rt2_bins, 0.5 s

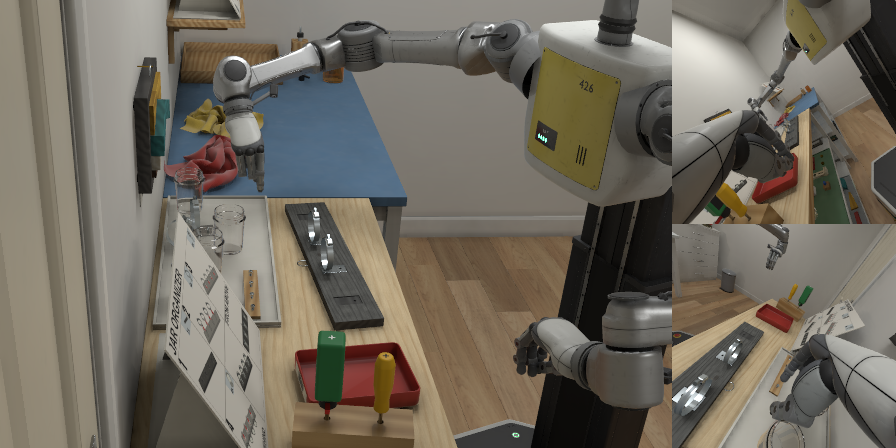R 587 -412 189, -14 6 -99, 25 97 2, 19, tips 14 26 134, 17 75 136, 7 47 80, -11 43 71. L 431 371 193, -3 -47 -88, 6 88 -47, 0, tips 19 -53 132, 24 -61 136, 6 -49 132, -11 -55 131. Camera 1207 1177 968, -41 -79 -46, -90 43 6

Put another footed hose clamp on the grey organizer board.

0 148 98 129 130 133 53 208 128 128 128 128 128 128 128 128 128 128 128 128 128 128 128 128 128 128 255 128 128 128 128 128 128 128 128 128 128 128 128
